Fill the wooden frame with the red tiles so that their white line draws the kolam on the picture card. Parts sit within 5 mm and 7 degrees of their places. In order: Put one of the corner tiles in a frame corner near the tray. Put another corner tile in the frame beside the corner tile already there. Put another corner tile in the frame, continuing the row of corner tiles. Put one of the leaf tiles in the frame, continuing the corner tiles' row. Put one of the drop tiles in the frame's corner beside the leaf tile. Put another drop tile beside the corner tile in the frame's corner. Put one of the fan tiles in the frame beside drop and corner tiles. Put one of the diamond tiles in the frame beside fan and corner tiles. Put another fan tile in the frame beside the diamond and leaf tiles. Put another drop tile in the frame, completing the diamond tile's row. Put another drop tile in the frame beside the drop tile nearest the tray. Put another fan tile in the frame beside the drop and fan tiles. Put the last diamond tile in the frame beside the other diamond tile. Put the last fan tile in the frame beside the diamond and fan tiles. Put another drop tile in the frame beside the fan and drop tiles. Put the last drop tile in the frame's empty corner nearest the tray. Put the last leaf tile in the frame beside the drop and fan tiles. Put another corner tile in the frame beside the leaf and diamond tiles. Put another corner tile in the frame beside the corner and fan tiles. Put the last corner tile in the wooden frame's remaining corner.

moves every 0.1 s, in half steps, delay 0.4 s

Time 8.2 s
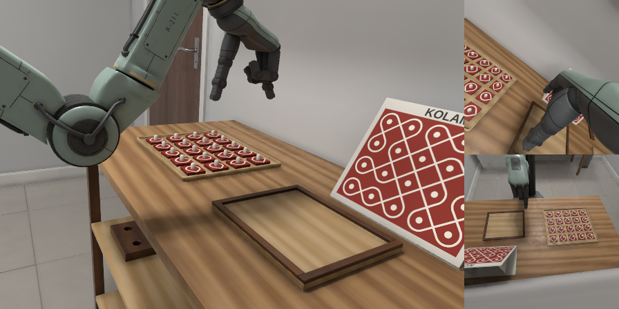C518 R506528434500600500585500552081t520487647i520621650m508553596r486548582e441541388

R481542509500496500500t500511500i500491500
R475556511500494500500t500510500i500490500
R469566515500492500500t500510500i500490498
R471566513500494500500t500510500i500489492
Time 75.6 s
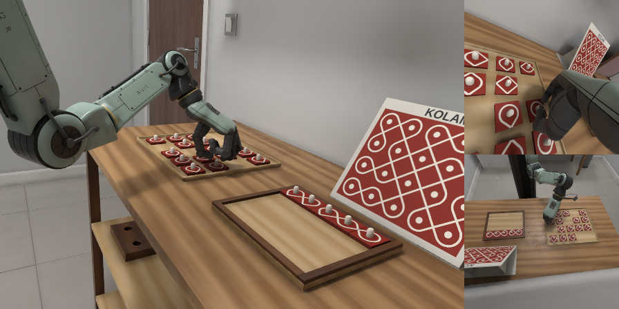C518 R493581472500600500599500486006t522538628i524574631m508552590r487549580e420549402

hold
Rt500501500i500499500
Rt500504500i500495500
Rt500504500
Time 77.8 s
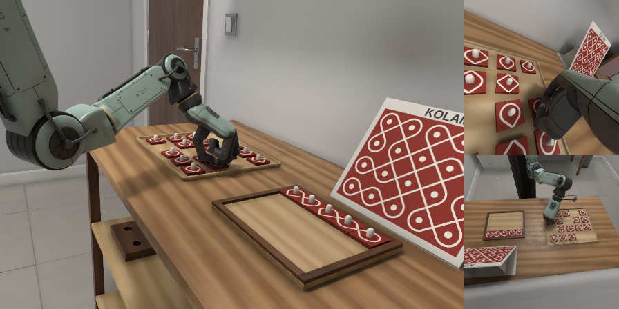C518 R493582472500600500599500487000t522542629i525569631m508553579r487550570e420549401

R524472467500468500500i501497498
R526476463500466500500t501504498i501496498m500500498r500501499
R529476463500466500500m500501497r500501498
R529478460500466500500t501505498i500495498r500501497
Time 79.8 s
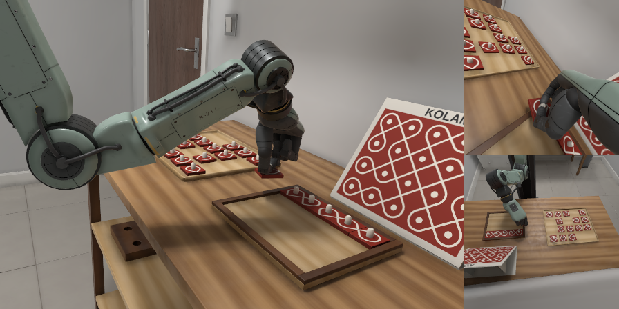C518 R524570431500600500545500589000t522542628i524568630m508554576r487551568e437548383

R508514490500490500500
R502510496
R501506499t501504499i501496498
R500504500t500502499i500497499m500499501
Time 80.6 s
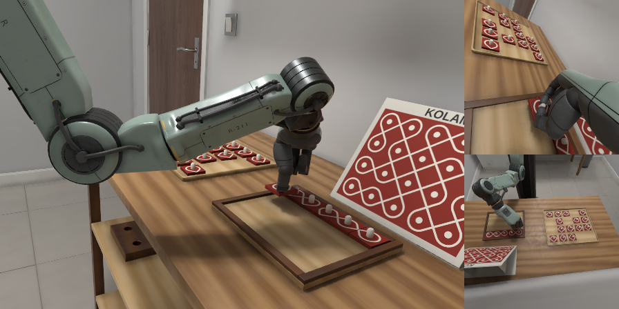C518 R529576424500600500522500598000t522542629i525568631m508554576r487551568e447544381

hold
hold
R496510504506500500500
R494520508508500500500
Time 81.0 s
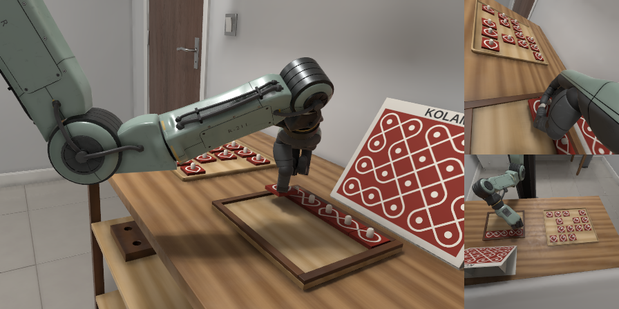C518 R529576424500600500522500598000t522541629i524568631m508553579r487550571e447544381

R494524505508500500500t501503499m500500501
R499520501
R500516500500500500500
R500510503
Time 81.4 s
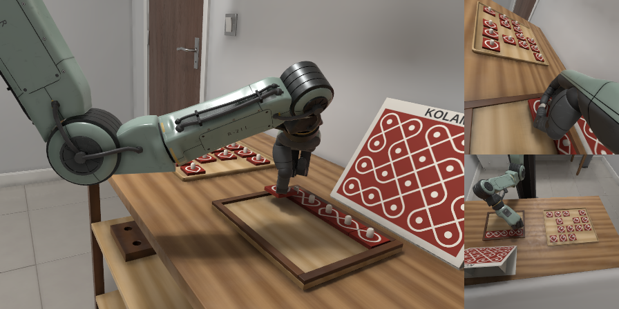C518 R529577424499600503521497598000t522541629i524568631m508553580r487550571e446545380

R500506506
R500504508
hold
hold
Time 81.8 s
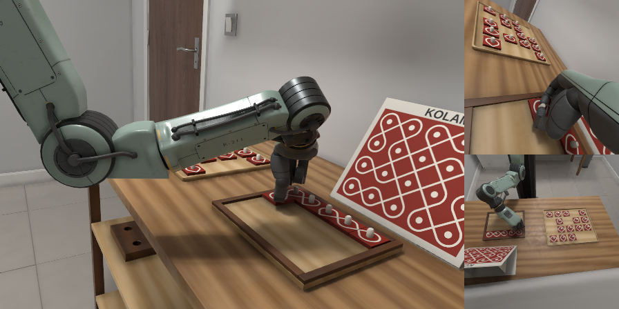C518 R528581425499600505521495598000t522541629i524568631m508553581r487550571e445545380

hold
Rt500501500i500498499
Rt500499500i500499500
Ri500501500
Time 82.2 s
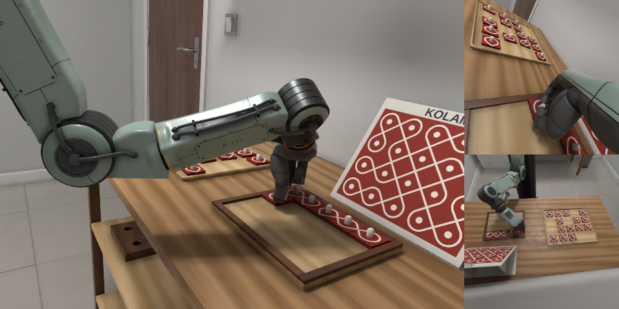C518 R528582426499600505521495598001t522541629i524568631m508553581r487550571e445545380

R500502500
Rt500499500i500502500
hold
Rt500496500i499504500
Rt500496500i499504500
Rt500496500i499504500
hold
R500496500t501498500
R500488500t500502501m500499509r500498508
R500478503t500501500i500498499m500499508
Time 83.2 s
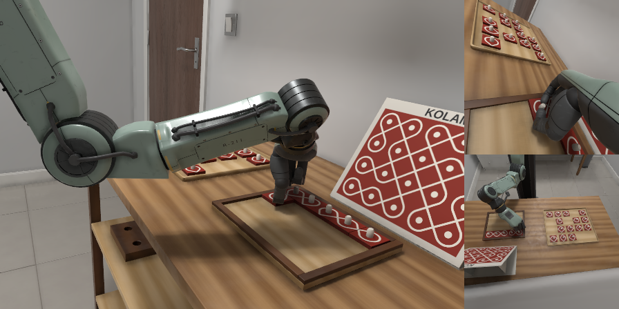C518 R528582426499600505521495598006t522537628i524572631m508553581r487550571e445545380

R500466508499500499500t500504499i501496498m500500503r500500504
R497462527497500500500t500502500i500499500m500500502r500500502
R495468554t500501500i500499500r500500501
R494478579497500500500i500502501
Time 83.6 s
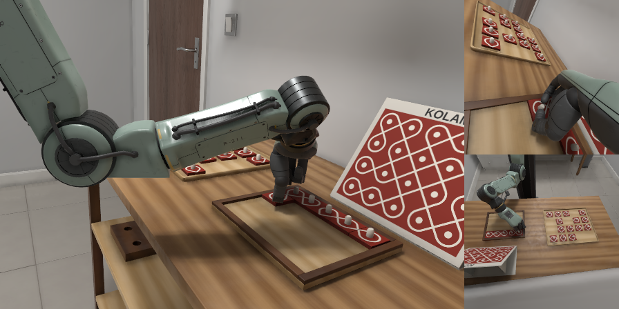C518 R528580426499600505521495598008t523536629i524575631m508552586r487548576e445545380

R493488596497500500500
R492494604497500500500
R491492606
R491492606499502499500
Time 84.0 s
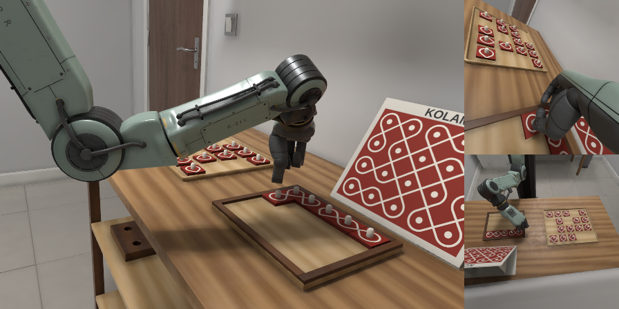C518 R528573435499600504521497598005t523538628i524572630m508552589r487548579e447544383

R491494606499502499500
R490500604499502499500
R490508604
R492516594501502499500
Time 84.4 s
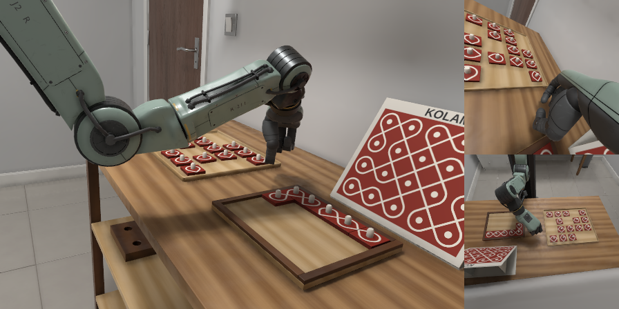C518 R526572457499600501521499598005t522538628i524574630m508552590r487548579e449542393

R492522578501504499500
R493524552
R497522530
R499518514
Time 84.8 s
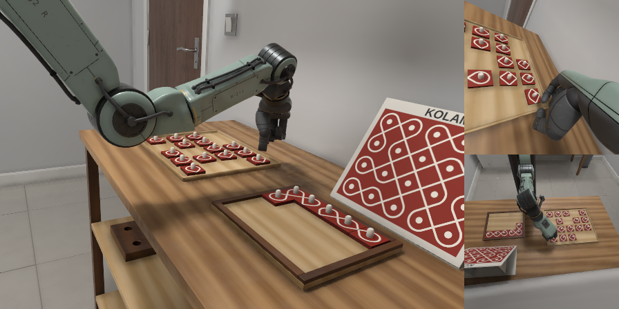C518 R524572480499600499523501597006t522538628i524574630m508552590r487548579e452537404

R500512503
R500506500
hold
hold
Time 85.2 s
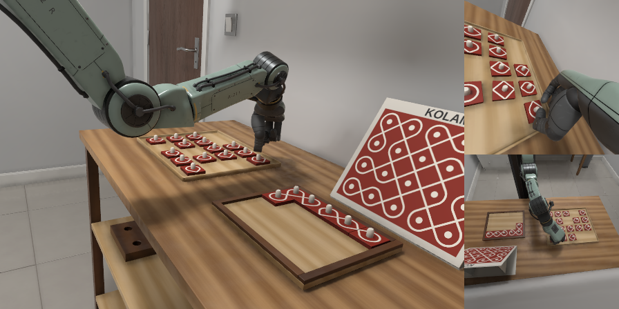C518 R523577491500600499524501597006t522538628i524574630m508552590r487548579e452534410

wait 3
R501508499
R501516499
R501520499
R501520499
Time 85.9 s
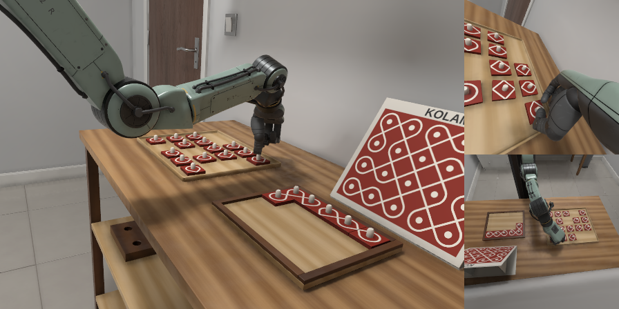C518 R523579491500600500524500597006t522538628i524574630m508552590r487548579e452535410

R500516500
R500510500
hold
hold
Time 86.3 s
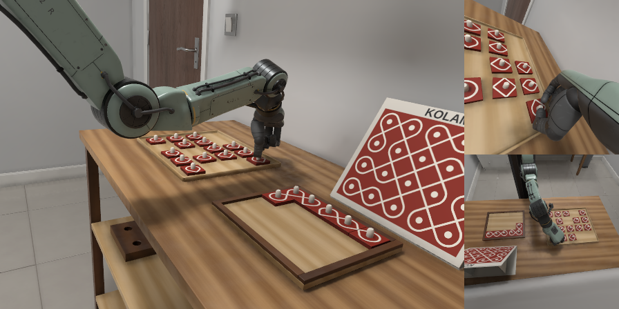C518 R523581491500600499524501597006t522538628i524574630m508552590r487548579e452535410

Rt500502500i500499500
Rt500505500i500495500
hold
Ri500495500
Rt500499500i500499500
Rt500501499i500498499m500500499r500500499
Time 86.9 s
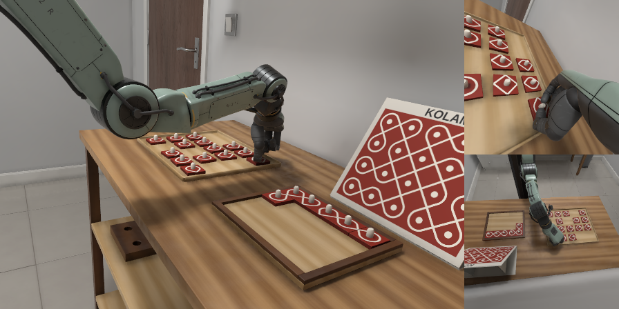C518 R523584491500600500524500597005t522539628i524574630m508552590r487548579e452535410

Rt501504498i501496498m500499496r500500496
Rt501505497i501496497
Rt500506498i501495498m500500496r500500496
Rm500500496r500500497
Rm500500496r500500497
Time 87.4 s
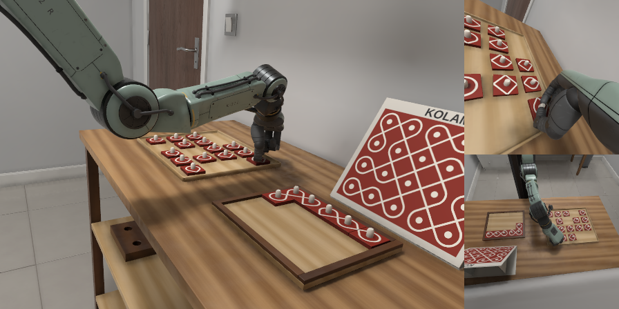C518 R523584491500600500524500597001t522541629i524570631m508552589r487548579e452535410

Rt501505498i501495498m500500496r500501497
Rm500500496r500501497
R500498500
R500492500m500501497r500501497
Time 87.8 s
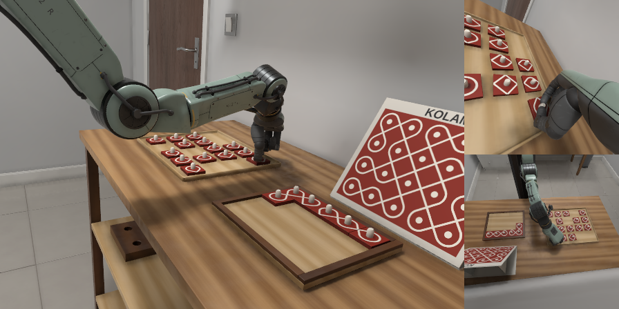C518 R523584491500600500524500597000t522542628i525569630m508552584r487548574e452535410

R499484499500502500500
R500474492500508500500
R502468485500512500500m500502498r500502499
R505466473500520500500
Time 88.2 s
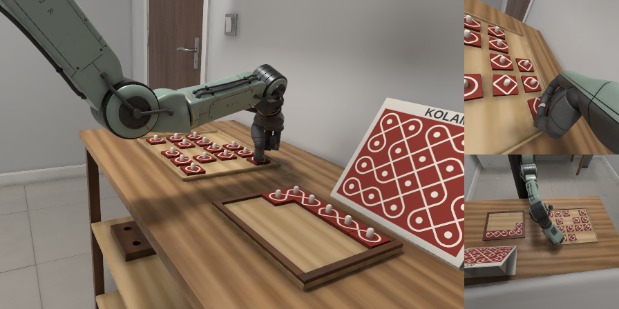C518 R523584491500600500524500597000t522543628i525569630m508552579r487549570e452535410

R504466463500528500500
R505468455500532500500
R508470449500536500500
R508474444499538501500
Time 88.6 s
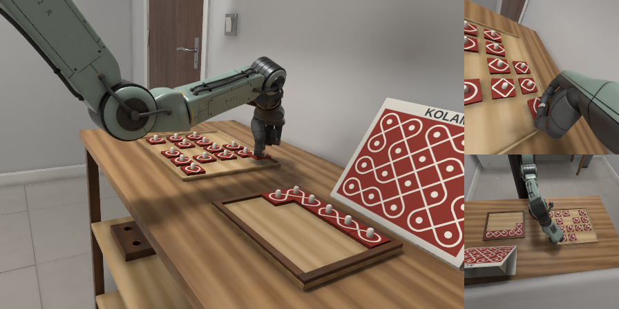C518 R523578489500600500529500596000t522543628i525569630m508553577r487551568e451536409

R508478441499538501500
R508482438500538500500
R509484435500536500500
R509490432497536500500
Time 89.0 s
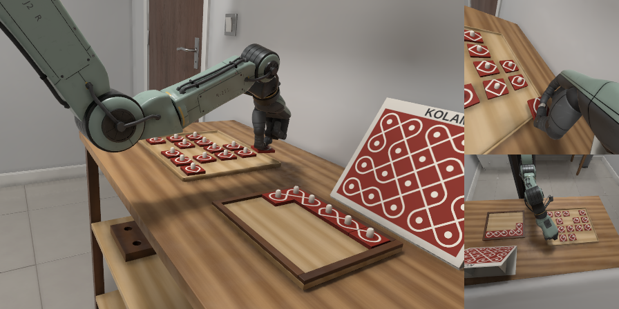C518 R525571479500600501552499586000t522543628i525569630m508554575r487552568e446540404

R512494430497538500500
R510500428499538501500
R509504427499538501500
R510508425497538500500
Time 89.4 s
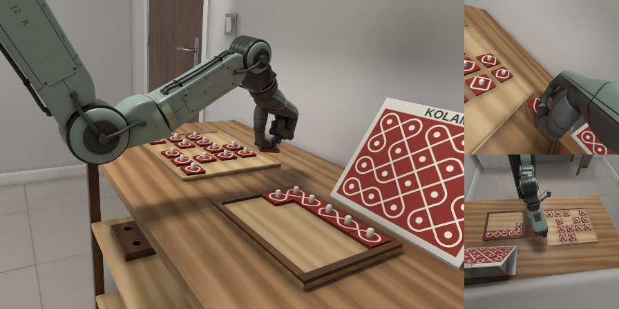C518 R526567466500600501574499568000t522543628i525569630m508554575r487552568e441544398

R510510425497538500500
R510512428497538500500
R510512428497538500500
R510510431499538501500
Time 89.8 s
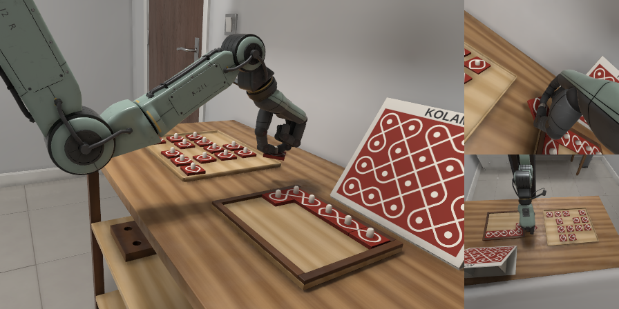C518 R529566450500600501590500543000t522543628i525569630m508554575r487552568e437547393

R510510434500538500500
R510512437497538500500
R508514441497536500500
R506514451499532499500
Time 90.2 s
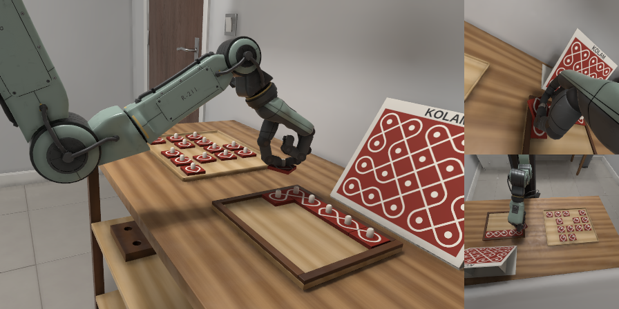C518 R531568434500600500599500516000t522543628i525569630m508554575r487552568e433549389

R506516462500526500500
R504518475499518501500
R502518485497512500500
R502512493
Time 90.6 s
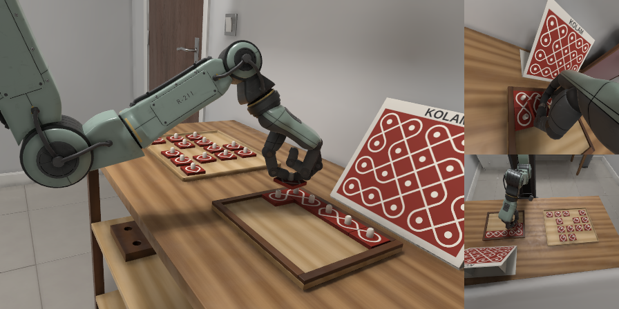C518 R533571420500600501599500487000t522543628i525569630m508554575r487552568e431550387

R500506497
hold
R500502500
hold
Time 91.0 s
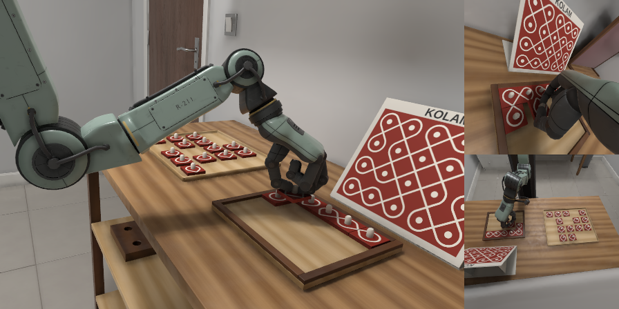C518 R534575413500600500596500472000t522543628i525569630m508554575r487552568e430550386

hold
hold
R499510501499502496500
R499522501499504493500
